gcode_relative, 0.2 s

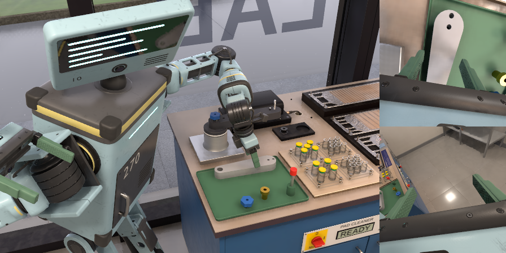R 136 -365 449, 90 10 -42, 13 -99 4, 110. L 371 306 57, 23 15 -96, 56 -83 0, 69. Base. Camera 579 -755 860, -33 79 -52, 93 35 -5

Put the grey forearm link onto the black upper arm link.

T2 G91 G1 X0.8 Y0.9 Z-3.5
